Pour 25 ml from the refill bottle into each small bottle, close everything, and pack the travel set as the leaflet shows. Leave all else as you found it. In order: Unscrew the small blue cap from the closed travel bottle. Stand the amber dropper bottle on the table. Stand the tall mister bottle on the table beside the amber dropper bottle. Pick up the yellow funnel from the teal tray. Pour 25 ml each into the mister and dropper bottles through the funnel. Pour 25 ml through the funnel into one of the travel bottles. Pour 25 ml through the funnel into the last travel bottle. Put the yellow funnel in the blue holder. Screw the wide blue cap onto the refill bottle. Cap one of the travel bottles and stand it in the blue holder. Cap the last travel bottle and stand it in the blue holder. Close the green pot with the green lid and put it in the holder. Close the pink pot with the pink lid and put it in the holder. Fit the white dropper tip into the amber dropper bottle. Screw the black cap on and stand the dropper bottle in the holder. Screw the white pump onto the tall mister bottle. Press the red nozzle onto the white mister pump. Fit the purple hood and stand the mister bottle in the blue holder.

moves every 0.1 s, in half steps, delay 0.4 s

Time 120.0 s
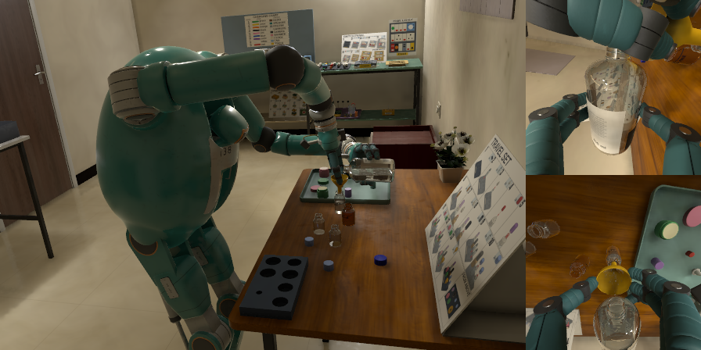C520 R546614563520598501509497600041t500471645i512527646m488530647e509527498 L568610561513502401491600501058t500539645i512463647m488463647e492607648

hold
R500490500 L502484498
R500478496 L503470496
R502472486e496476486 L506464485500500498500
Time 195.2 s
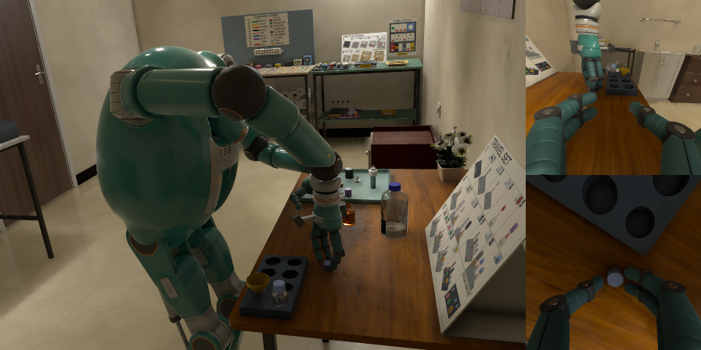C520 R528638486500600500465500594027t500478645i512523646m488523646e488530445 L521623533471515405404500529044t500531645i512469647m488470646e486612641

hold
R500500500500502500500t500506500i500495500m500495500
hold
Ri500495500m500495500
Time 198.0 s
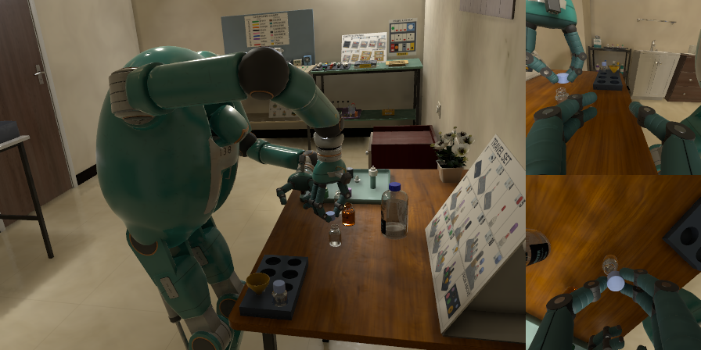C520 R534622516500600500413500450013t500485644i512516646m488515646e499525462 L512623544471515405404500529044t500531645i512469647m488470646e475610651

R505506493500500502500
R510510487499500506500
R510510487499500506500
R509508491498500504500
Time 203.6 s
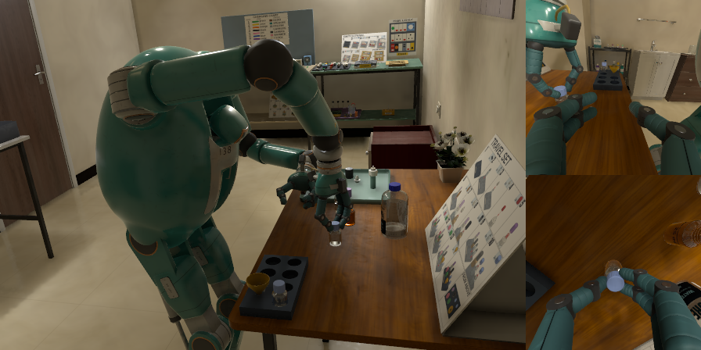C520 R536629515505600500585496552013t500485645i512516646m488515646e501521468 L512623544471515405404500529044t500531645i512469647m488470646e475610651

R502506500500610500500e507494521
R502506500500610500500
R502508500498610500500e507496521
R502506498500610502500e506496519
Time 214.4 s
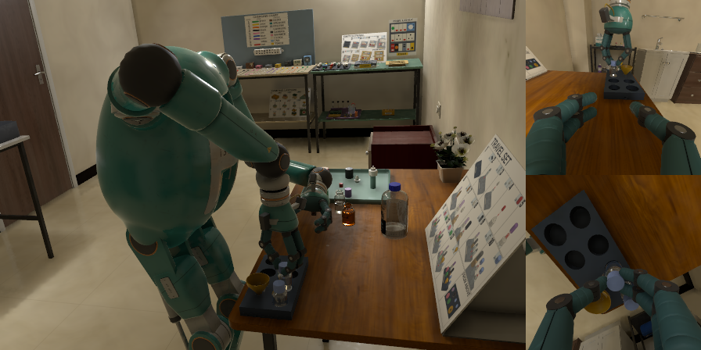C520 R501625462503600499573497432013t500485644i512516646m488514645e456517426 L517629519472515405404500529045t500532645i512469647m488469646e485615631

R500512500
R500512500
R500508500
R500504500
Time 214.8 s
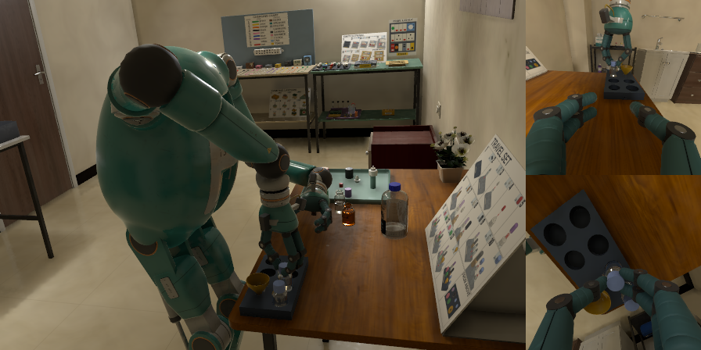C520 R501625462503600499573497432013t500485644i512516646m488514645e456517426 L517629519472515405404500529045t500532645i512469647m488469646e485615631

R500502500
hold
hold
hold
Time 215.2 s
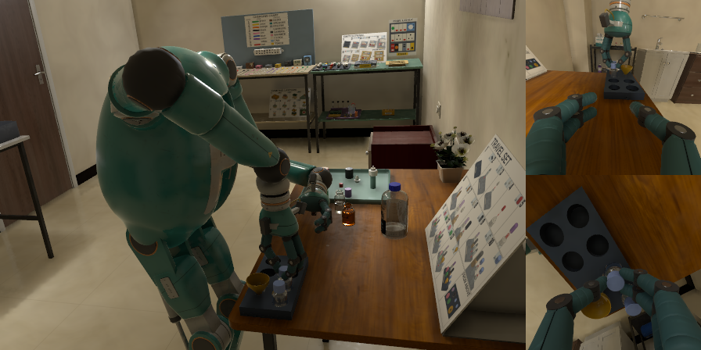C520 R501627462503600499573497432013t500485644i512516646m488514645e457519426 L517629519472515405404500529045t500532645i512469647m488469646e485615631

hold
hold
hold
hold
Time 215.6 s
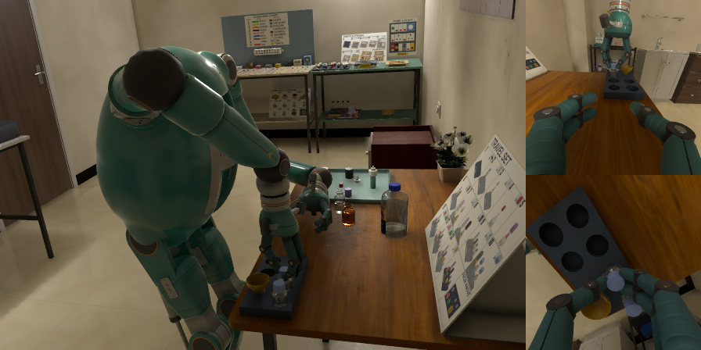C520 R501627462503600499573497432013t500485644i512516646m488514645e458519426 L517629519472515405404500529045t500532645i512469647m488469646e485615631

hold
hold
hold
hold
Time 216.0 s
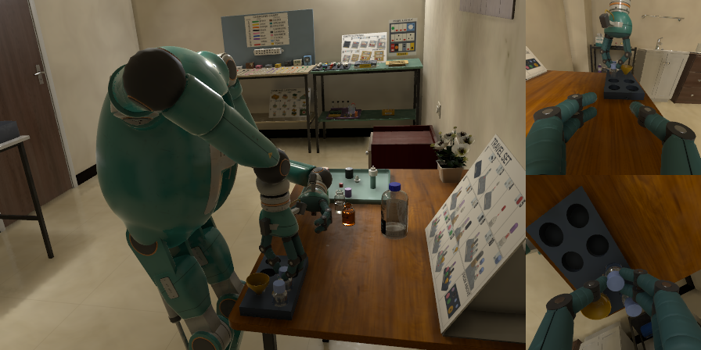C520 R501627462503600499573497432013t500485644i512516646m488514645e458519426 L517629519472515405404500529045t500532645i512469647m488469646e485615631

Rt500519491i500484494m500486495 L504498516503500496500
R500500500500502500500t500506498i500495499m500496499 L508496533511500489500
Rt500499500i500501500m500501500 L515494561518502482500
R500502500500498500500t500498500i500502500m500502500 L518490580525506475500
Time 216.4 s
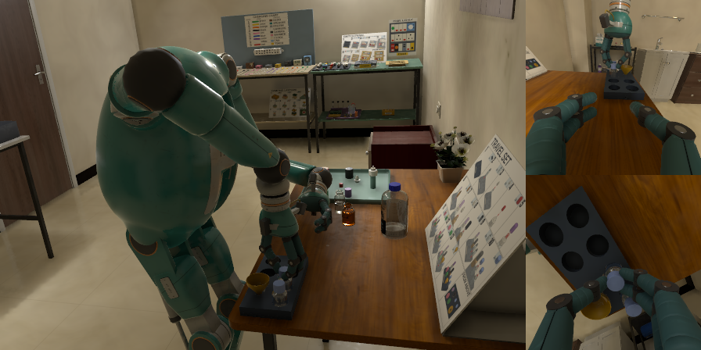C520 R501627462503600499573497432013t500485644i512516646m488514645e458519426 L517629519472515405404500529045t500532645i512469647m488469646e485615631

Rt500497500i500503500m500503500 L521488594529508472500
Rt500496500i500504500m500504500 L522488598531510470500
Rt500485500i500514500m500515500 L522490598531510470500
R502498500t500484500i500515499m500516500 L522490598533512472500
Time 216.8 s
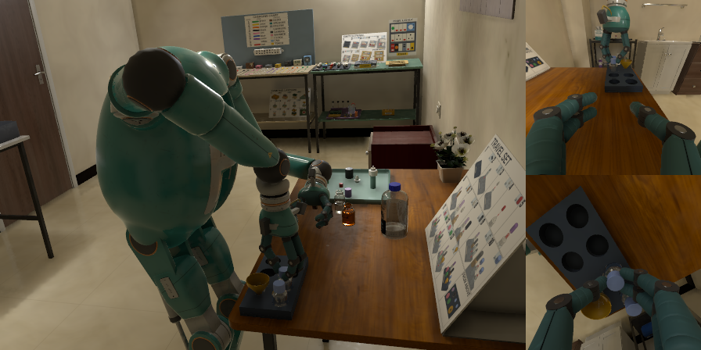C520 R501627462503600499573497432014t500484645i512517647m488515646e457519426 L518629524472522406404504529045t500532645i512469647m488469646e487613638

R502486502502500500500i500512500 L522490598533514472500
R504472502506498497500t500494500m500506500 L522492598533514472500
R515460504513496494500 L522498598533516474500
R527456507525492491500 L522502598533518476500
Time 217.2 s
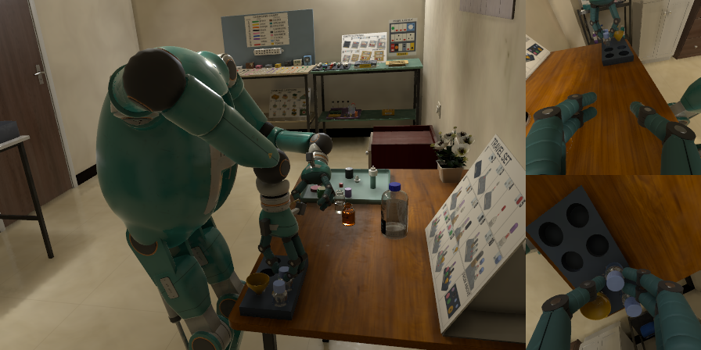C520 R501628462503600499574497432027t500478645i512522647m488521646e458519426 L523627548476551417410519538045t500532645i512469647m488469646e493602656

R538464512537488488500 L522506598534518478500
R548474512546486482500 L520510596534518480500
R552478514550484480500 L520512596536520480500
R552478514549484476500 L522512596536520480500
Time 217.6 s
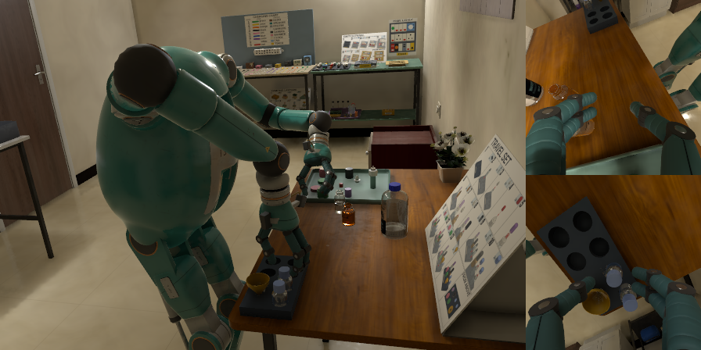C520 R503622463505600504575499433051t500466645i512534647m488533646e453516425 L528626570481574436419526553045t500532645i512469647m488469646e497587669

R552478514549486474500 L522514596536520482500
R552480514549486474500 L520516596536520484500
R554482518549488472500 L519516592535520486500
R554484518549490470500e504590498 L518514584533520488500
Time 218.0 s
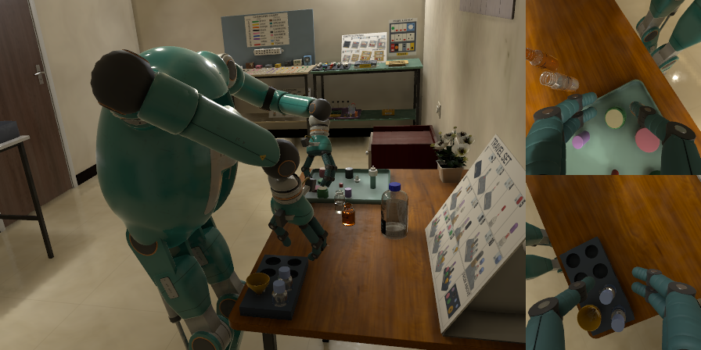C520 R513615467514592536582510443051t500466645i512534647m488533646e446519422 L533629592488591459432522570045t500532645i512469647m488469646e499574678

R553486518547490470500e507608505 L514512565525514493500
R553488518547490470500e514618514 L509508541517510494500
R551492518547492468500e521620526 L502504520
R546500517543496471500e524614535
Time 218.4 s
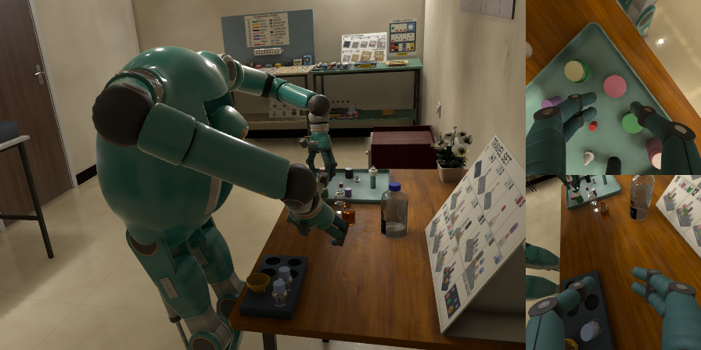C520 R525610471525569568589512456051t500466645i512534647m488533646e446532420 L537632613496599486446510584045t500532645i512469647m488469646e498563683

R536496514532498478500e522586536 L502498500
R522504512521498487500e518562530
R511502505e508532517
R504502502502500498500e503510506
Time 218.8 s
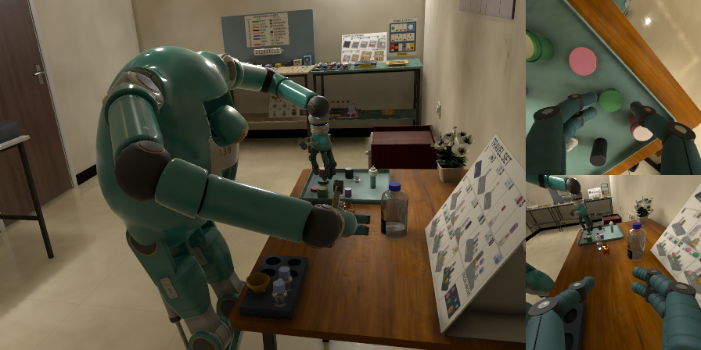C520 R536607475531534589594505466051t500466645i512534647m488533646e449557423 L539634624500600499454500589045t500532645i512469647m488469646e498559684

hold
hold
L500510498
L502522498
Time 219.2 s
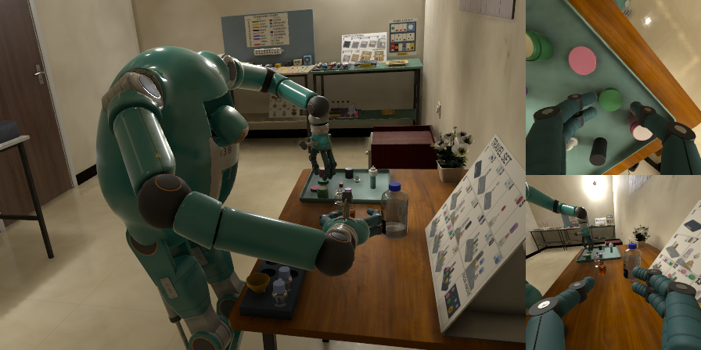C520 R542606477532515593595500467051t500466645i512534647m488533646e453571430 L540634624500600499454501589045t500532645i512469647m488469646e498559684

L502524498
L500518498
L500510500502500500500
hold
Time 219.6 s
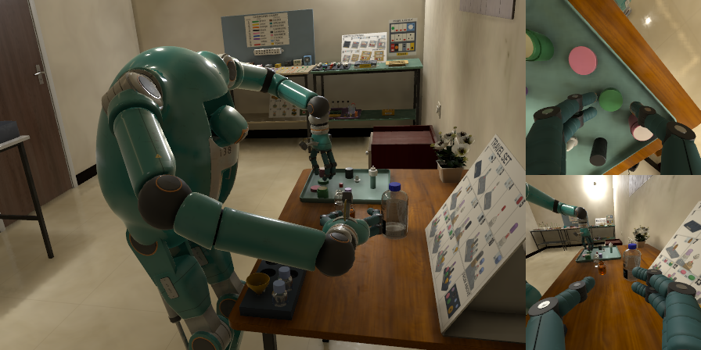C520 R542606477532515593595500467051t500466645i512534647m488533646e453571430 L540635624500600499454501589045t500532645i512469647m488469646e498560684

hold
Lt500496500i500504500m500504500
L500502500500502500500t500495500i500505500
Lm500505500
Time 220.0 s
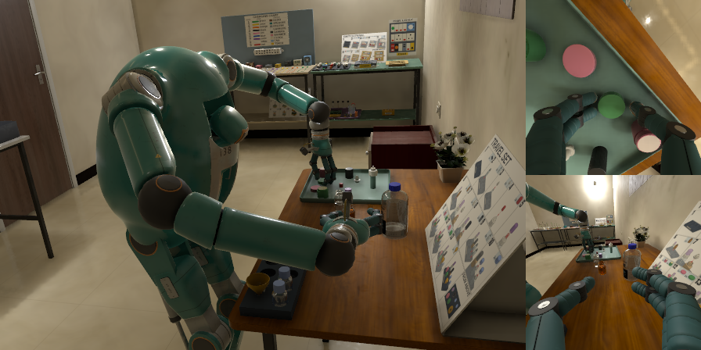C520 R542606477532515593595500467051t500466645i512534647m488533646e453571430 L540639623500600500454500589045t500532645i512469646m488469646e498563683

L498502502500498500500t500495500i500505500m500504500
Lt500496500i500505500m500504500
L500502500t500496500m500504500
Lt500501500i500504500m500504500
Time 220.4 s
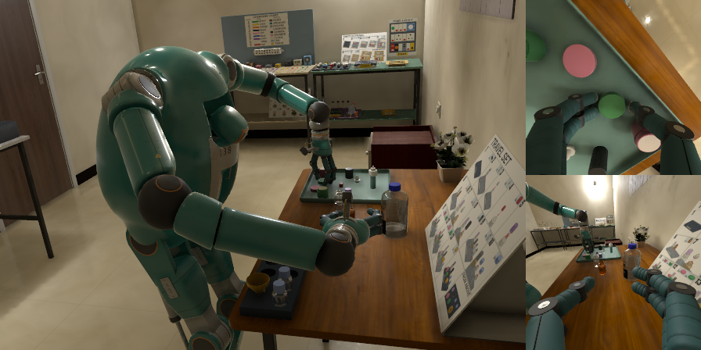C520 R542606477532515593595500467051t500466645i512534647m488533646e453571430 L540639623500600500454500589041t500529645i512471646m488472646e498563683

Lt500495498i500503499m500503499
Lt500484495i500510497m500510497
Lt500474490i500517494m500517494
L500498500t500474489i500519493m500519493
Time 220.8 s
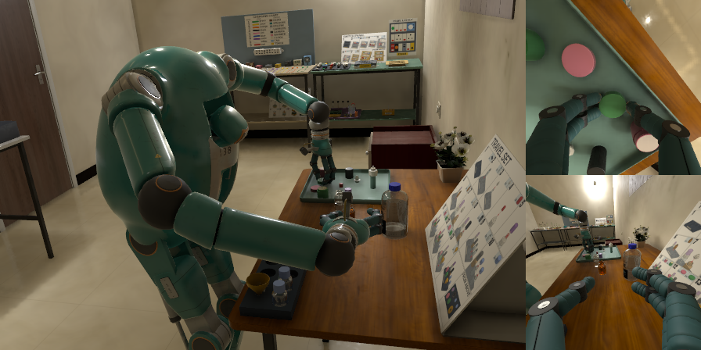C520 R542606477532515593595500467051t500466645i512534647m488533646e453571430 L540639624500600500454500589033t500526645i512475646m488475646e498562683

L500486498500502500500t500474489i500520493m500520493
L499470492500504500500m500521493
L501454474500512500500
L500446452500522500500
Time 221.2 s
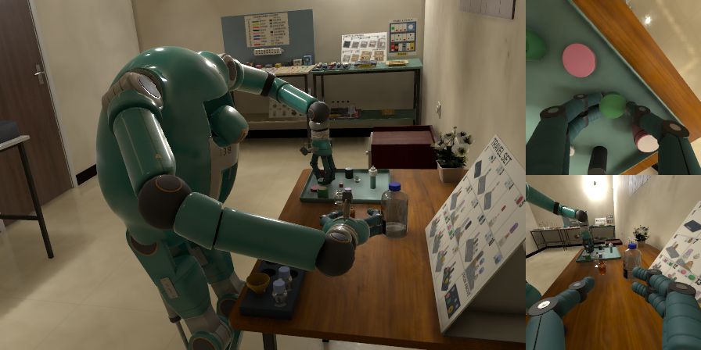C520 R542606477532515593595500467051t500466645i512534647m488533646e453571430 L540639623500600500454500589030t500524645i512477646m488477646e498563683

R500500500 L499454424500536502500
L499468405500546502500
L498486402500548500500
L499502409500544500500
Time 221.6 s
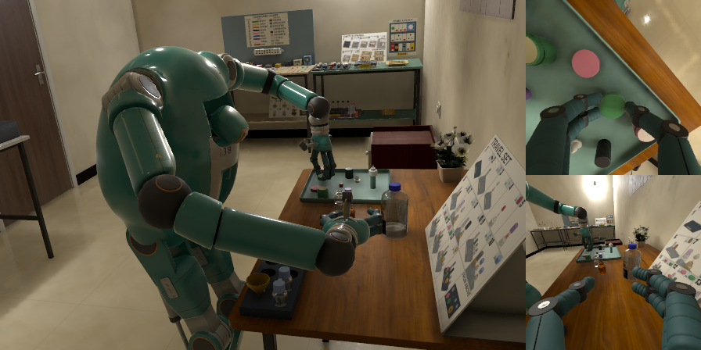C520 R542606477532515593595500467051t500466645i512534647m488533646e453571430 L540633621500600500458500591029t500523644i512477646m488477646e500560683

L500514434500532500500
L499516460500518500500
L498510482500508500500
hold
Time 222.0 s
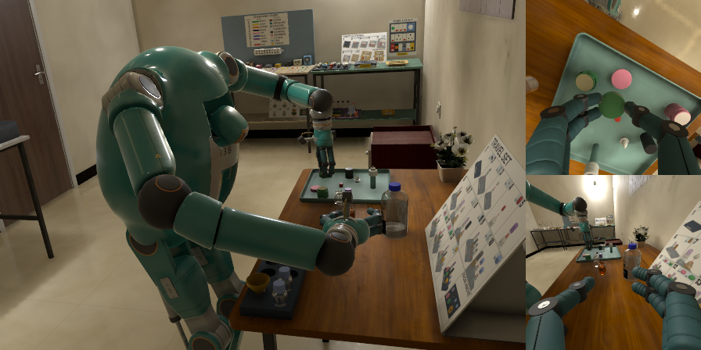C520 R542606477532515593595500467051t500466645i512534647m488533646e453571430 L540626602500600500488500599029t500523644i512477646m488477646e512567672

hold
hold
L492504501498500502500
L484508502497500504500
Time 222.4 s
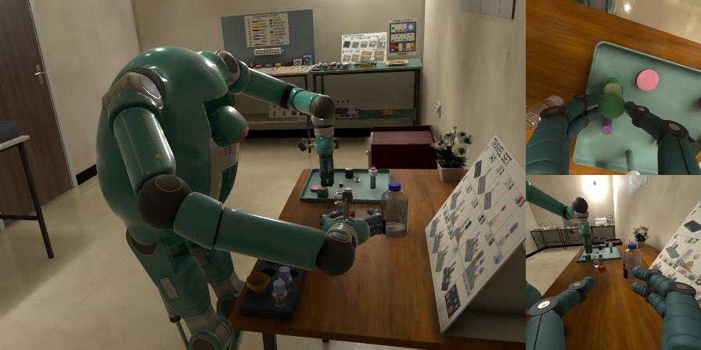C520 R542606477532515593595500467051t500466645i512534647m488533646e453571430 L539628592500600500505500600029t500523644i512477646m488477646e517573663

L484510504
L490508501498500502500
L494508501
L498512500
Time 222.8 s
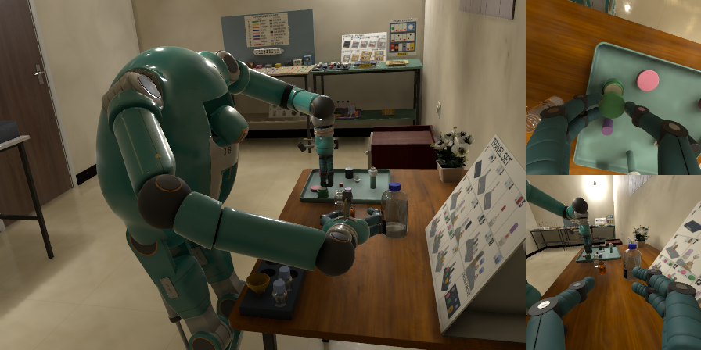C520 R542606477532515593595500467051t500466645i512534647m488533646e453571430 L539629592499600500505500600029t500523644i512477646m488477646e517573664

L500512500
L500508500
hold
hold
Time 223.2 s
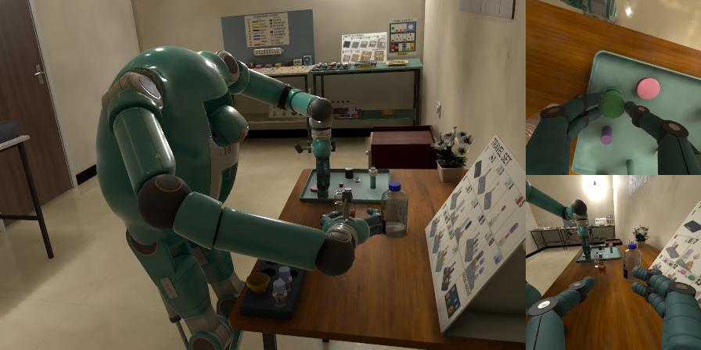C520 R542606477532515593595500467051t500466645i512534647m488533646e453571430 L536630593497600498505502600029t500523644i512477646m488477646e516573665

hold
L500506500
L500514500
L500516500
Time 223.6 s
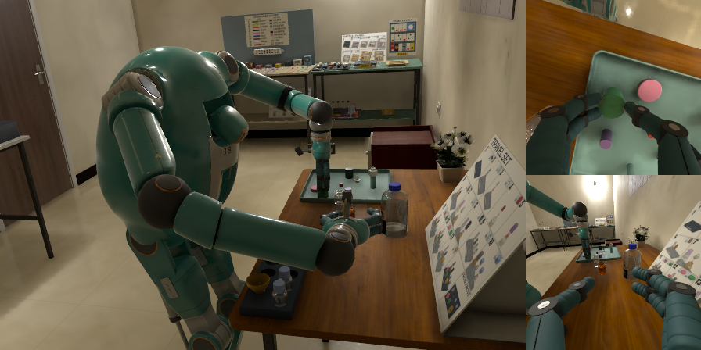C520 R542606477532515593595500467051t500466645i512534647m488533646e453571430 L536632593497600498505502600029t500523644i512477646m488477646e515574665

L498520500
L498520500t500476490m500521492
L498516502t500475490m500520494
L500504502
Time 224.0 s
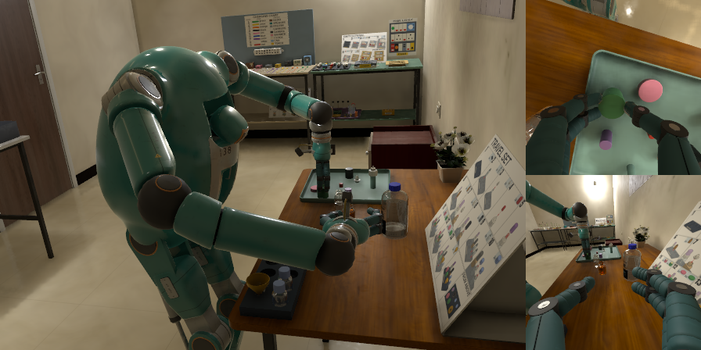C520 R542606477532515593595500467051t500466645i512534647m488533646e453570430 L536633593498600498505502600029t500523644i512477646m488477646e515574665

L500490502
L500474500
L500462500m500521493
L500472500
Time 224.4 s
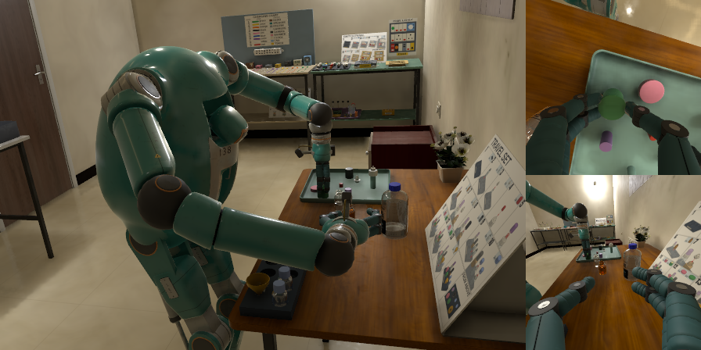C520 R542606477532515593595500467051t500466645i512534647m488533646e453571430 L536634592498600498505502600029t500523644i512477645m488477646e515575665

hold
hold
hold
hold
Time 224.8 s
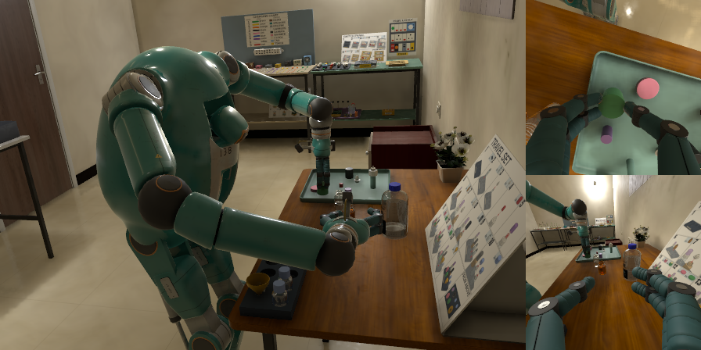C520 R542606477532515593595500467051t500466645i512534647m488533646e453571429 L536629593497600498505502600029t500523644i512477646m488476647e516572665

hold
hold
hold
hold
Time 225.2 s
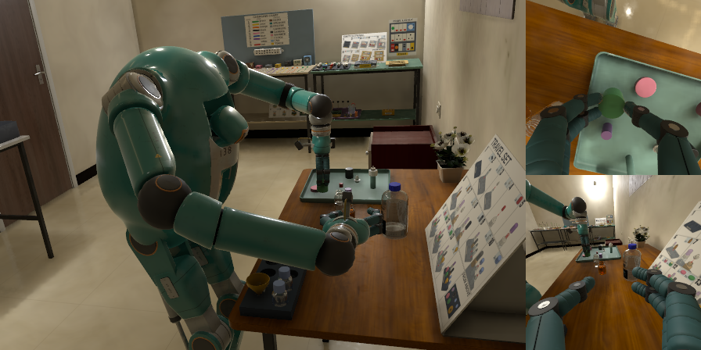C520 R542606477532515593595500467051t500466645i512534647m488533646e453571430 L536628593497600498505502600029t500523644i512477646m488477647e516572665

L494498485500504500500
L486496465500508500500
L478496438500516500500
L470494417500522500500
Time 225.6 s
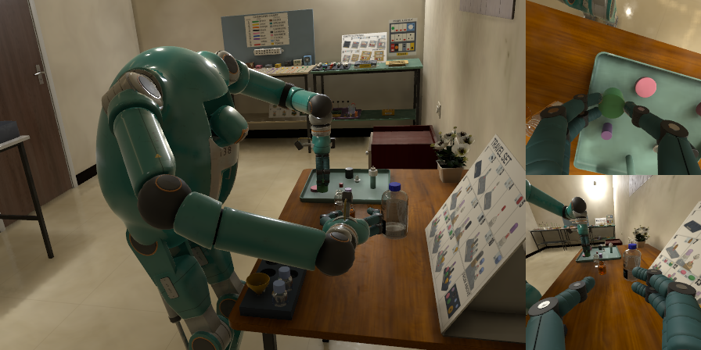C520 R542606477532515593595500467051t500466645i512534647m488533646e453571430 L536628593497600498505502600029t500523644i512477646m488477647e516572665

L465492406500524500500
L464492400500524500500e547508406
L462492398500526500500e548496400
L464492398498526500500e546486398
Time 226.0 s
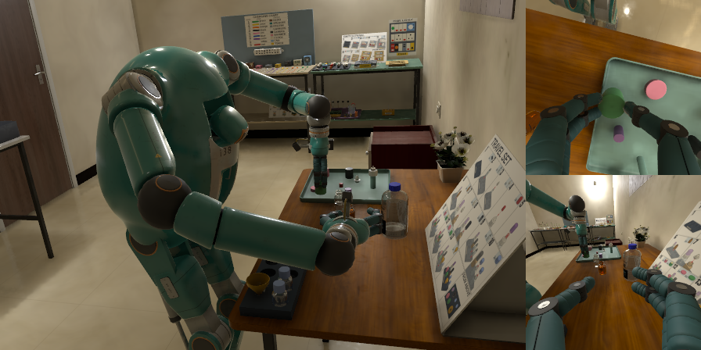C520 R542606477532515593595500467051t500466645i512534647m488533646e453571430 L533627585497600498511502599029t500523644i512477646m488477647e520575659

L462496400498526500500e534492395
L464494398500526500500
L462494398500526500500e517488389
L462496398498526500500e513476392
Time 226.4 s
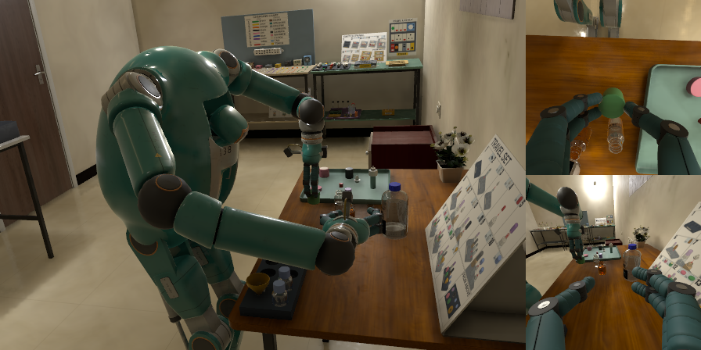C520 R542606477532515593595500467051t500466645i512534647m488533646e453570430 L526625564497600499530502595029t500523644i512477646m488476647e530578638

L464498400498526500500e501480393
L462498400498526500500
L462498398498526500500
L462500398498528500500t500476490m500522492
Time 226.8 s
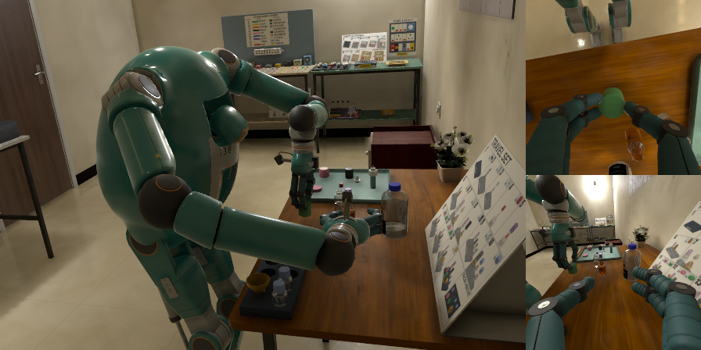C520 R542606477532515593595500467051t500466645i512534647m488533646e453571430 L517624541497600500548502588029t500523644i512477646m488476647e536576613

L464502398498528498500
L464502400498526498500
L462502400498526500500
L462502400498526500500
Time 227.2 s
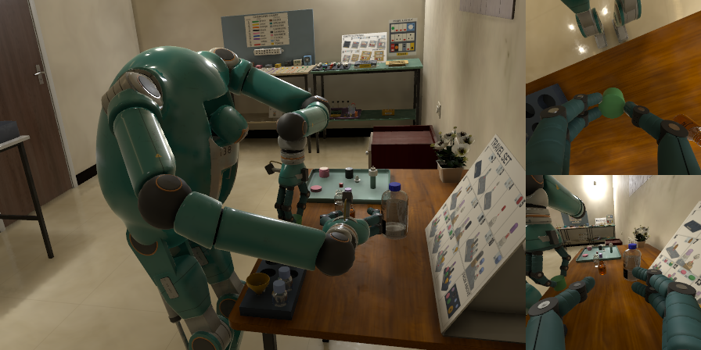C520 R542606477532515593595500467051t500466645i512534647m488533646e453571430 L509624519497600500565502576029t500523644i512477646m488476647e534573590

L464502404498524500500
L469504413498522498500
L476502432498518498500
L485502458498512500500
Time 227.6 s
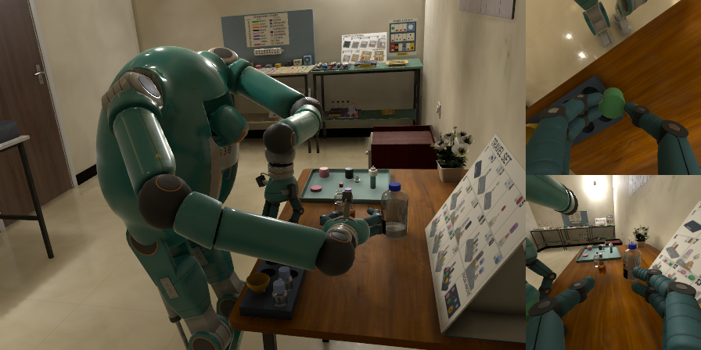C520 R542606477532515593595500467051t500466645i512534647m488533646e453571430 L501624496497600500579503561029t500523644i512477646m488477647e524569568

L493500479
hold
hold
hold
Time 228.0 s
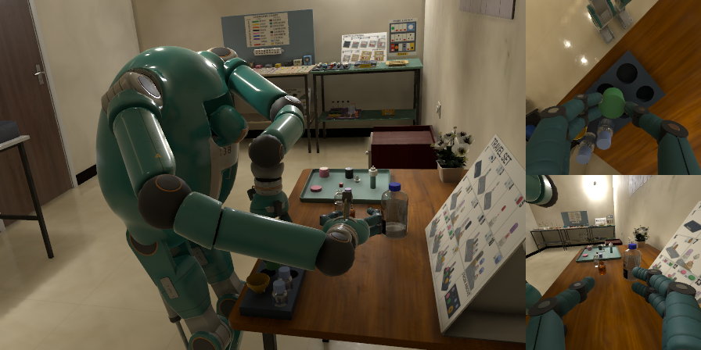C520 R542606477532515593595500467051t500466645i512534647m488533646e453571430 L494625478497600500588503547029t500523644i512477646m488477647e510563551

hold
hold
L497506508
L492512515498500498500
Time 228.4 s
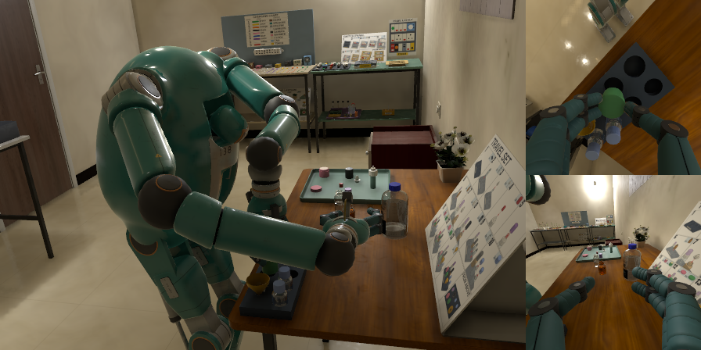C520 R542606477532515593595500467051t500466645i512534647m488533646e453571430 L493625475496600500589503545029t500523644i512477646m488477647e508563548

L492510515
L493508511
L499510506
L500512502
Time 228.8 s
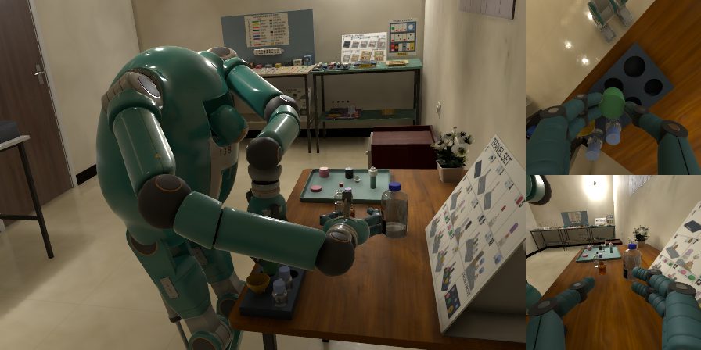C520 R542606477532515593595500467051t500466645i512534647m488533646e453570430 L492626476497600500589503545029t500523644i512477646m488477647e508563549

L500512500
L500510500
hold
hold
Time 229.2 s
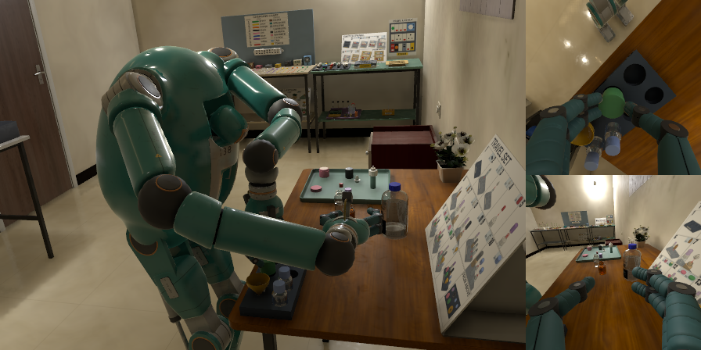C520 R542606477532515593595500467051t500466645i512534647m488533646e453571430 L491628478497600499589503545029t500523644i512477646m488477647e510565551

hold
L500506500
L500512500
L500512500
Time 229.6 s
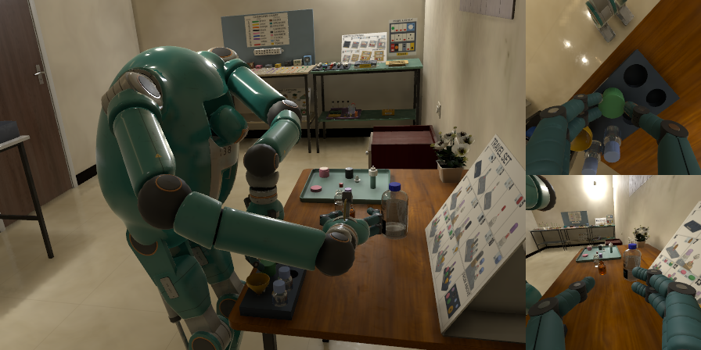C520 R542606477532515593595500467051t500466645i512534647m488533646e453571430 L491630478497600499589503545029t500523644i512477646m488477647e509566552

L500508500
L500506500
hold
hold
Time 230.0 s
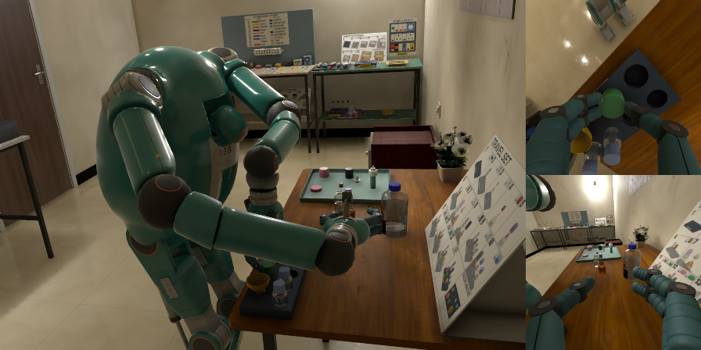C520 R542606477532515593595500467051t500466645i512534647m488533646e453571430 L491631478497600499589503545029t500523644i512477646m488477647e509567552

L500502500500502500500t500488496i500510497m500511496
L500500500t500500501i500501500m500501500
Lt500501500i500499500m500499500
L500500500500498500500t500502500i500497500m500497500
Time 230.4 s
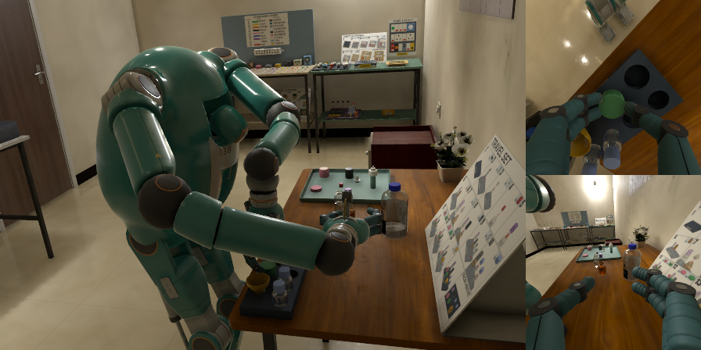C520 R542606477532515593595500467051t500466645i512534647m488533646e453570430 L491632478497600499589503545029t500523644i512477646m488477646e509567552

Lt500503499i500496500m500496500
L500502500t500506500i500493500m500493500
Lt500507500
L500498500
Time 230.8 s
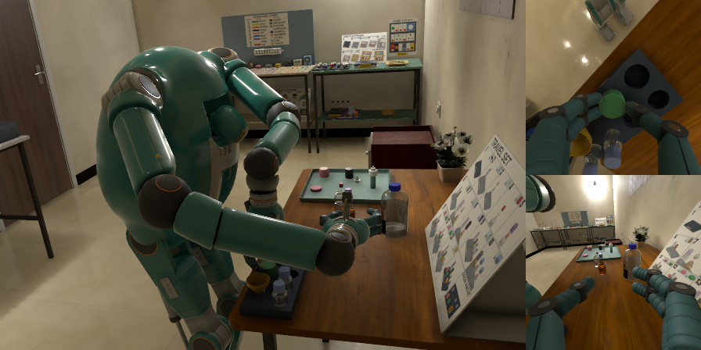C520 R542606477532515593595500467051t500466645i512534647m488533646e453571430 L491632478497600499590503544032t500525645i512476646m488476647e509567552

L500486502
L503472506
L507462523500496500500
L513458545500490500500
